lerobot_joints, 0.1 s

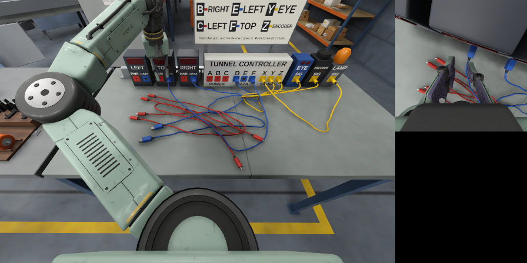R joints -56 107 77 77 -99 -99 -42, 807 153 101, 14 4 -99, 30 -95 0, 27. Torso joints 565. Base. Head 0 52. Camera 231 0 428, 62 0 -78, 0 -100 0
{"j1.pos": -55.5, "j2.pos": 107.4, "j3.pos": 77.4, "j4.pos": 77.3, "j5.pos": -99.1, "j6.pos": -99.3, "j7.pos": -42.2, "grip.pos": 23, "t1.pos": 564.9, "forward.pos": 0.0, "left.pos": 0.0, "turn_left.pos": 0.0, "pan.pos": 0.0, "tilt.pos": 51.7}

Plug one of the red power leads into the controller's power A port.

{"j1.pos": -56.8, "j2.pos": 109.1, "j3.pos": 79.0, "j4.pos": 77.5, "j5.pos": -99.4, "j6.pos": -100.1, "j7.pos": -60.6, "grip.pos": 23, "t1.pos": 564.7, "forward.pos": 0.2, "left.pos": 0.0, "turn_left.pos": 0.0, "pan.pos": 0.0, "tilt.pos": 51.6}
